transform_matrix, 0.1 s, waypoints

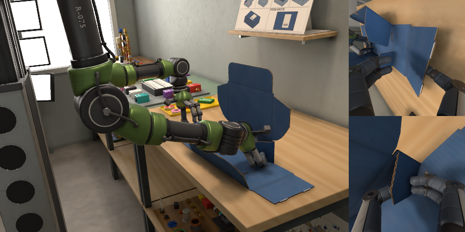R 567 -93 822, 63 19 -75, -34 -80 -50, 1, tips 0 -4 131, 12 14 121, -12 15 127. L 463 204 848, 10 -67 -73, -10 72 -68, 58, tips 0 38 137, 12 -37 137, -12 -37 137. Base. Camera 42 -903 1301, 28 90 -33, 94 -32 -9
right matrix: 0.693 -0.345 0.633 0.567 -0.574 -0.796 0.194 -0.093 0.437 -0.498 -0.749 0.822; gripper: 0.001; thumb: 0.000 -0.004 0.131; index: 0.012 0.014 0.121; middle: -0.012 0.015 0.127
left matrix: -0.990 -0.104 0.100 0.463 -0.144 0.724 -0.675 0.204 -0.002 -0.682 -0.731 0.848; gripper: 0.058; thumb: 0.000 0.038 0.137; index: 0.012 -0.037 0.137; middle: -0.012 -0.037 0.137
base: 0.000 0.000 0.000

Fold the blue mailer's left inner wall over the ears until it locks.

right matrix: 0.698 -0.353 0.623 0.564 -0.580 -0.789 0.204 -0.091 0.419 -0.504 -0.755 0.811; gripper: 0.000; thumb: 0.000 0.012 0.119; index: 0.012 0.012 0.127; middle: -0.012 0.010 0.126
left matrix: -0.990 -0.111 0.092 0.464 -0.144 0.751 -0.645 0.192 0.002 -0.651 -0.759 0.841; gripper: 0.064; thumb: 0.000 0.041 0.142; index: 0.012 -0.039 0.139; middle: -0.012 -0.039 0.140
